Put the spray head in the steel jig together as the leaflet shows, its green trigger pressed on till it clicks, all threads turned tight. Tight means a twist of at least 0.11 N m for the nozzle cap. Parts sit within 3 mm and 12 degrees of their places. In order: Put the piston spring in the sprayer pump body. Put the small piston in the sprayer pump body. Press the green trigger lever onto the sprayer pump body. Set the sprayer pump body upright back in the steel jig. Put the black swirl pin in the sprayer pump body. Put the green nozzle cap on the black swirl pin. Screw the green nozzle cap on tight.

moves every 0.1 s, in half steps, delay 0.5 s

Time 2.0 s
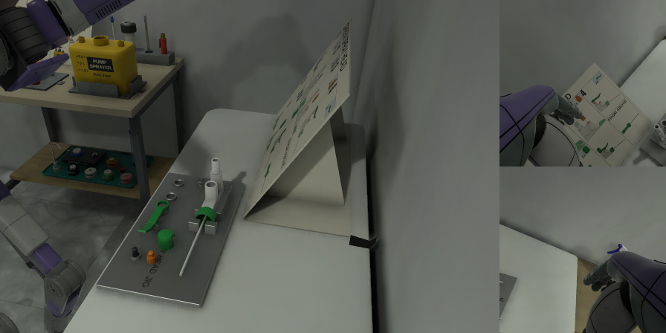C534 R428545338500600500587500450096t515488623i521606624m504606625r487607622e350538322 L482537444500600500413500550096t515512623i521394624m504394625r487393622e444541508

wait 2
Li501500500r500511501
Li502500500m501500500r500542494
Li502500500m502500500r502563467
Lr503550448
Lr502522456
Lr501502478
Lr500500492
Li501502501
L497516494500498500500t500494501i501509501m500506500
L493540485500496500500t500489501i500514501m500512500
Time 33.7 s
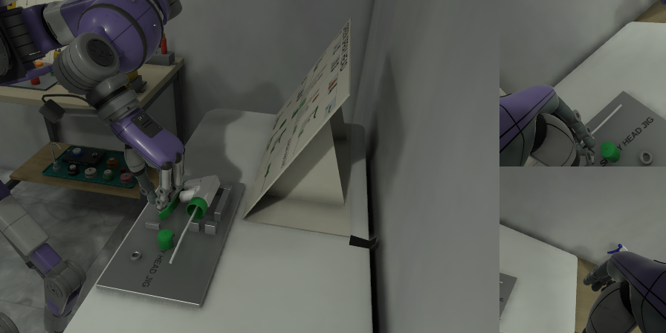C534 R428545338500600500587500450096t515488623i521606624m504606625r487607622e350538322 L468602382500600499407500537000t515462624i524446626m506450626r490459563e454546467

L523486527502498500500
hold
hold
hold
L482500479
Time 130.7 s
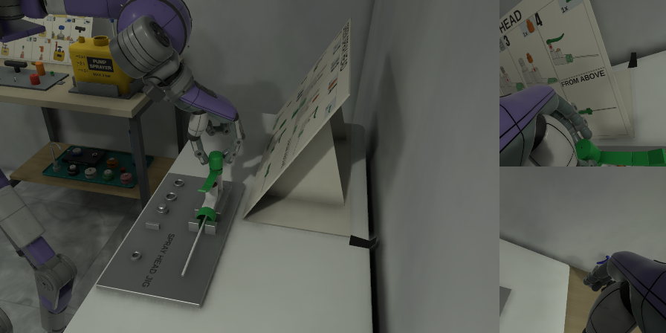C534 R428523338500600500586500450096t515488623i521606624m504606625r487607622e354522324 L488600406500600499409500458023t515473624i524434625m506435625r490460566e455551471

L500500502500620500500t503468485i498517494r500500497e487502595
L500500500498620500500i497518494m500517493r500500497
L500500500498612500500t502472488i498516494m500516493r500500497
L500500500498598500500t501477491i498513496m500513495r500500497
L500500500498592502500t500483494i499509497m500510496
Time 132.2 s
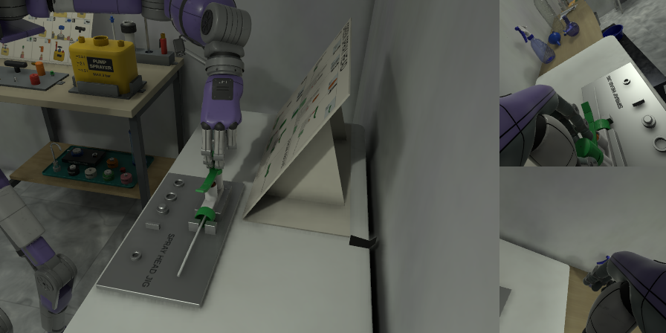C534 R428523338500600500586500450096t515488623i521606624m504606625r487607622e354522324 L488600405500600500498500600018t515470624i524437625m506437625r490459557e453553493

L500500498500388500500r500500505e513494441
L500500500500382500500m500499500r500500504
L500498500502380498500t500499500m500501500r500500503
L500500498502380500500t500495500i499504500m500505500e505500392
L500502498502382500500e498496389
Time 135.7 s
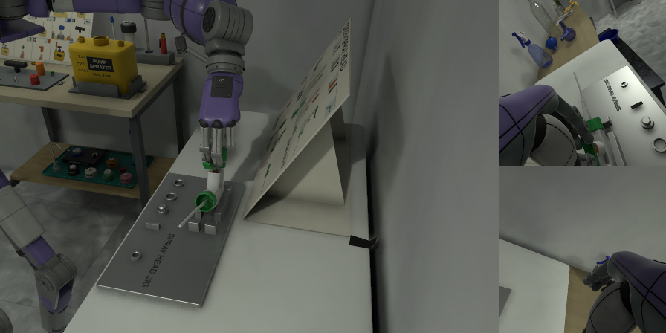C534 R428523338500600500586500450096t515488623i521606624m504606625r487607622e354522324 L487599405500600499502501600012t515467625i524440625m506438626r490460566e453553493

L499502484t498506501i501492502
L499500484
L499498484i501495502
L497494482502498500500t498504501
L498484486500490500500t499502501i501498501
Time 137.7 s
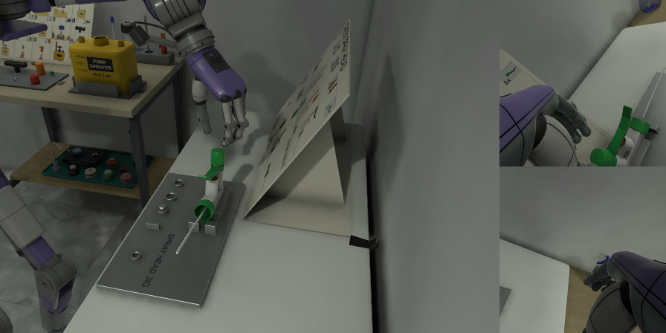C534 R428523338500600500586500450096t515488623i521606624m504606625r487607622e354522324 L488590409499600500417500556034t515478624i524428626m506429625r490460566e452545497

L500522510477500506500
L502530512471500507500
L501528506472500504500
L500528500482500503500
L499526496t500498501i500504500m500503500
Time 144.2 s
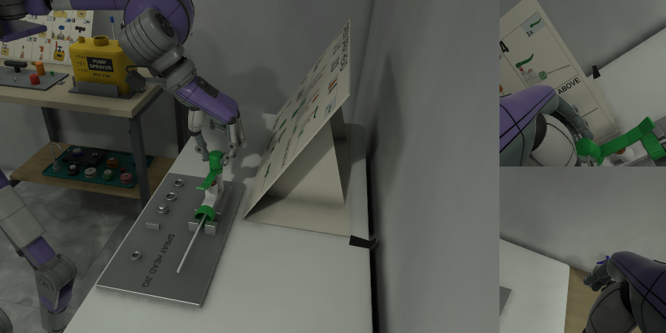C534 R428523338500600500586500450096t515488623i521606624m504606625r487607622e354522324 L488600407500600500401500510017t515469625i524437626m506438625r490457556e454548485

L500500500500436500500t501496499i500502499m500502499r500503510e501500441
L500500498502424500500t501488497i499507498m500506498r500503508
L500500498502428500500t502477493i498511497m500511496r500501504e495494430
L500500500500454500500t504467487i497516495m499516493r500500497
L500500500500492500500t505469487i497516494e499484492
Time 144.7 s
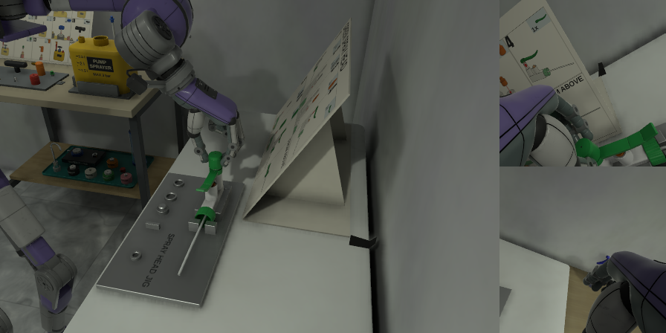C534 R428523338500600500586500450096t515488623i521606624m504606625r487607622e354522324 L488600406500600500400500499019t514471625i524436626m506437626r490456556e455548482

L500500500500544500500t505474490i498515495m500513494r500500497e504482538
L500500500500588500500t504483494i499510497m501508497r500499497
L500500502500608500500t502486496i499508498m501507498
L500500500500614500500t502487496m500506498r500499497
L500500500500614500500t501488497i498507498
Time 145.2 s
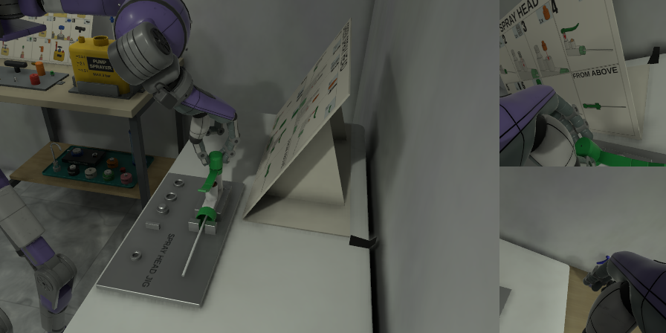C534 R428523337500600500586500450096t515488623i521606624m504606625r487607622e354522324 L487600406500600500415500447016t513468624i524437625m506438625r490459562e454548467

L500500500500604500500t500490497i498506498m500505498r500499498
L500500500498568500500t499491497m500504498
L500500500498528500500t498491498m500503499
Lt497489497i499508498m500504499
Lt497483494i499510497m500506497r500500501
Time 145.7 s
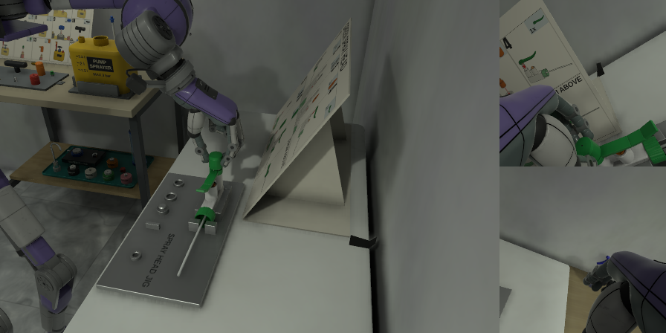C534 R428522338500600500587500450096t515488623i521606624m504606625r487607622e354522324 L488600406500600500401500514017t515469624i525436626m506438625r490458557e455546485

Lt498485496i499508498m500505498
L500502500500490502500t499495499i500503499m500502499r500499500
L500502500500474502500t500501500i500499500m500499500r500500499e503494483
L500502498500442500500t500502500i500498500m500498500
L500500498500414500500t500502500i499498500m500498500
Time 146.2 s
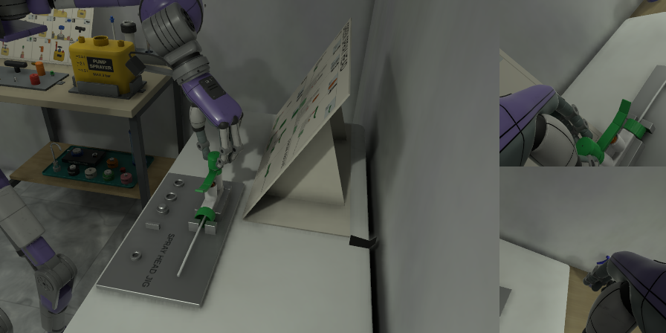C534 R428523338500600500586500450096t515488623i521606624m504606625r487607622e354522324 L488600406501600500420500560017t517470625i523436625m506439625r490457556e453548495

L500500498500396500500t500502500i499497500m500498500e511496415
L502498498500394498500t498498500i500503500m501500500r500503511
L500498500502392498500t499490498i500505499m500504499r500503510
L500500500502400500500t501473490i499513496m500512495r500501506e496506403
L498500500502436500500t505460480i497519492m499519490r500499498
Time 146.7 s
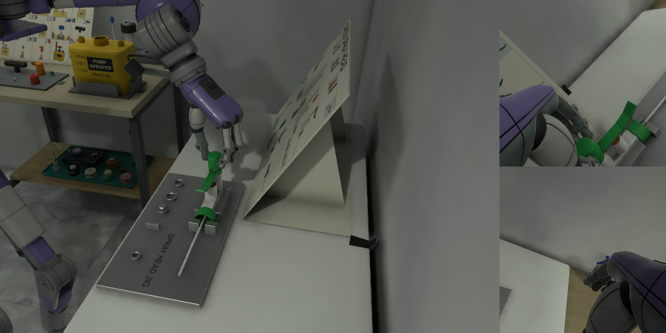C534 R428522338500600500586500450096t515488623i521606624m504606625r487607622e354522324 L488600406499600500410499543020t517471625i524435626m506437625r490457555e453547492

L500498500502484500500i497519493m499519491
L500498502502534500500t507465483i497518493r500500497
L500500502500570500500t507467485i498517494r500500497
L498500500500588500500t506471488i498515495m499515493e503492579
L500500500500590500500t503476491i498512496m500512495r500499497
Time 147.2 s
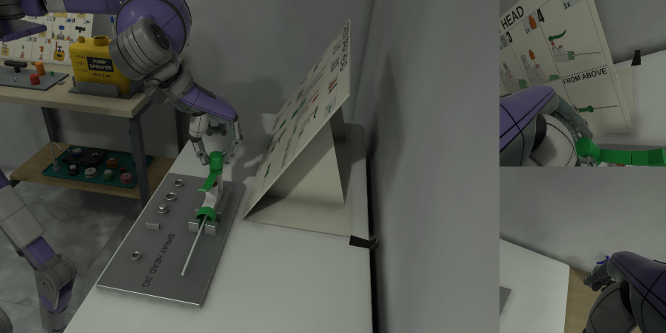C534 R428523338500600500586500450096t515488623i521606624m504606625r487607622e354522324 L488600406499600499410499456017t514469624i524436625m506437625r490460565e455548470

L500500500500572500500t500481493i498510497m500508496r500499497
L500500502498554500500t497486496i499509498m500506498
L500500502498544500500t495487496i499509498m500504498r500499498
L502500502498540502500t494485495i499512496m500505498e494498537
L502502502500542502500m501504498r500499499
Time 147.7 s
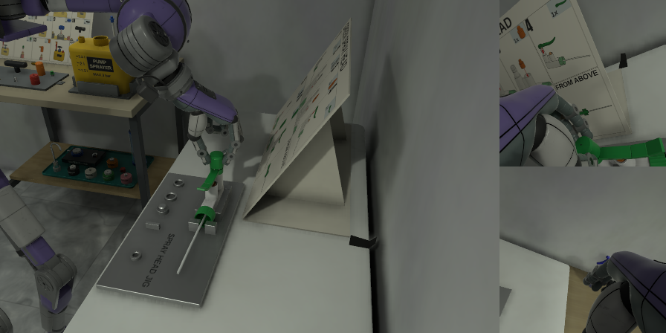C534 R428523338500600500587500450096t515488623i521606624m504606625r487607622e354522324 L488600406500600500401500485016t518468624i524436625m506438625r490459559e455547477

L502500502500540500500t493485495
L502500502500524500500t493483494i498513496m501504498
L500500500498510500500t493480493i498514496m500505498
Lt493479492
L500500500
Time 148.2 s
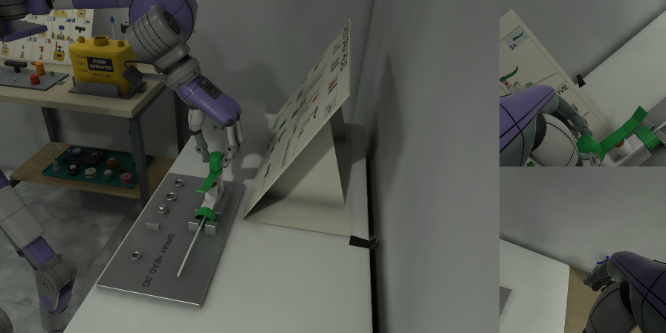C534 R428523338500600500586500450096t515488623i521606624m504606625r487607622e354522324 L488600406500600500405500531016t521468624i524434626m505440624r490458556e454547490

L500500500500498500500t494485495i498511497m500504499
L500500498500488500500t498495498i499504499m500501499
L500500498500476500500t500501500i500499500m500499500
L497500496500470500500t500501500
L497500494500472500500t500501500i500498500m500498500
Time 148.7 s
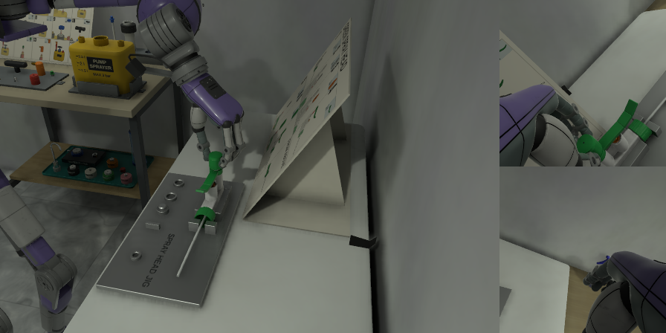C534 R428523338500600500586500450096t515488623i521606624m504606625r487607622e354522324 L488600407500600500414500551015t520468624i524434625m505441624r490457555e453547494

L497500496500482500500t500502500i500498500m500497500
L500496498t500506500i500495500m500492500r500501502e501490492
L500476500502496500500t497509500i500495500m501489501r500501505
L498450500502496500500t496507500i500497500m501492501r500503506
L487438506500494500500r500502506
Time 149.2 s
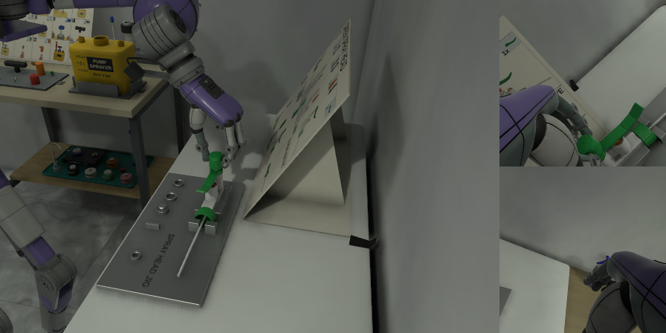C534 R428523338500600500586500450096t515488623i521606624m504606625r487607622e354522324 L488600406500600500407500538019t520470624i524433626m505439624r490457555e454547491

L470438513500492500500t498502500i500499500m500498500r500501505
L446446527500490500500t499507500i500494500m500493500r500500504
L427452534500488500500t499512500i500489500m500488500e492468526
L429464534500490502500e492472526
L444472527502492502500
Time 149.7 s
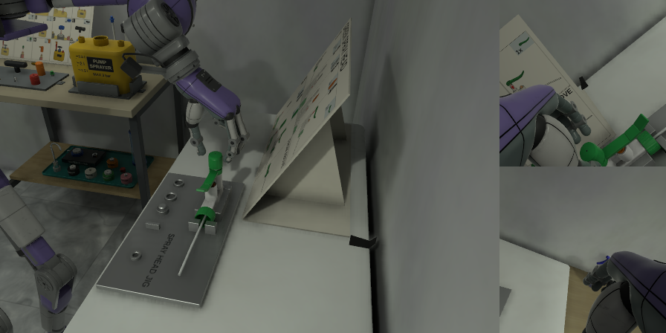C534 R428523338500600500586500450096t515488623i521606624m504606625r487607622e354522324 L487595406500600500404500529035t518478624i524427626m506429625r490459560e454544488

L468486517
hold
hold
hold
hold
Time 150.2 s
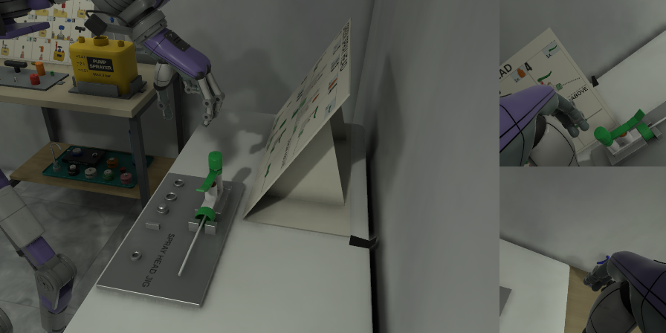C534 R428523338500600500586500450096t515488623i521606624m504606625r487607622e354522324 L476583411501600499402501521053t515487624i524419626m506419625r490460566e452538493

hold
hold
hold
hold
hold
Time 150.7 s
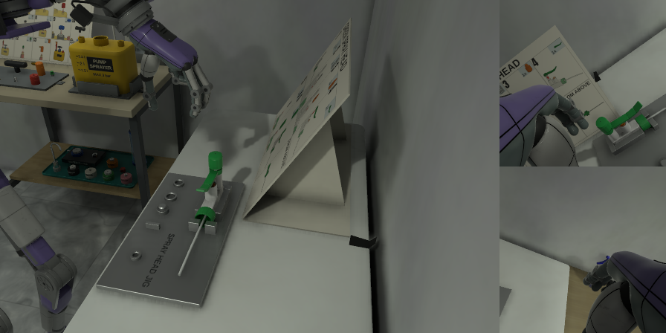C534 R428523338500600500586500450096t515488623i521606624m504606625r487607622e354522324 L470580414500600500402500519060t515491624i524416626m506416625r490460566e452537494

hold
hold
hold
hold
hold
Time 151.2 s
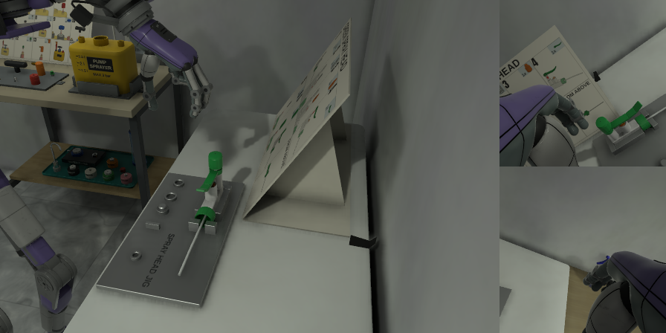C534 R428523338500600500586500450096t515488623i521606624m504606625r487607622e354522324 L470580414500600500402500519060t515491624i524416626m506416625r490460566e452537494

hold
hold
hold
hold
hold
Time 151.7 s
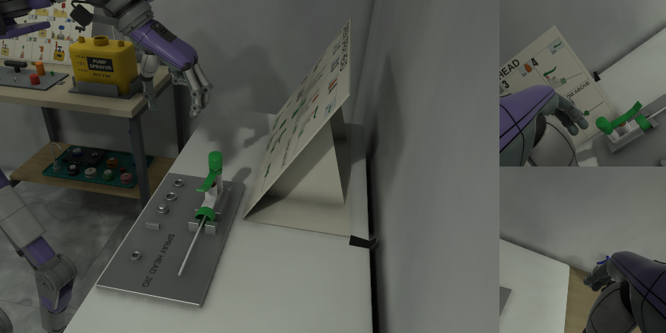C534 R428523338500600500586500450096t515488623i521606624m504606625r487607622e354522324 L470580414500600500402500519060t515491624i524416626m506416625r490460566e452537494

hold
hold
hold
hold
hold
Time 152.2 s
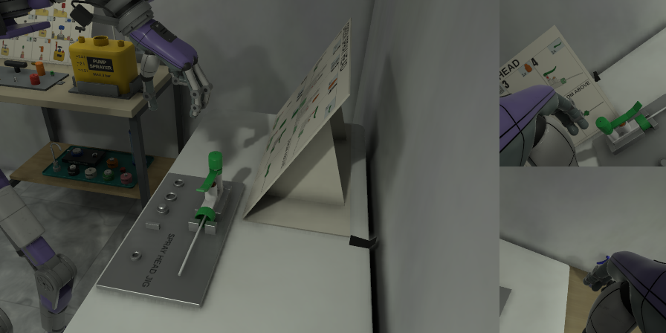C534 R428523338500600500586500450096t515488623i521606624m504606625r487607622e354522324 L470580414500600500402500519060t515491624i524416626m506416625r490460566e452537494

done
